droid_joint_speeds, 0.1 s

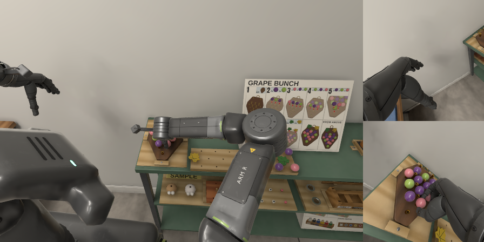R joints 113 28 -115 110 61 -64 89, 513 -69 55, 0 0 -100, 100 5 0, 16, tips 15 25 124, 15 68 125, 7 45 64, -10 43 56, -22 42 51. L joints -11 121 37 106 104 -66 36, 466 333 289, 0 -1 -100, -100 0 0, 96, tips 15 12 123, 21 -106 124, 4 -106 125, -13 -107 122, -28 -104 102. Torso joints 239. Base. Camera -26 -205 714, 71 10 -70, 11 -99 -2

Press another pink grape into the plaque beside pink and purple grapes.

[0.20, 0.16, 0.13, 0.06, 0.27, -0.09, -0.24, 0.81, -0.001, -0.014, 0.000, 0.000, 0.000, 0.000, 0.000, 0.000, 0.000, 0.000, 0.000, 0.000, 0.000, 0.000, 0.000, 0.00, 0.00, 0.00, 0.01, 0.00, 0.00, 0.00, 0.00, 0.000, 0.000, 0.000, 0.000, 0.000, 0.000, 0.000, 0.000, 0.000, 0.000, 0.000, 0.000, 0.000, 0.000, 0.000, 0.001, 0.000, 0.000, 0.00]
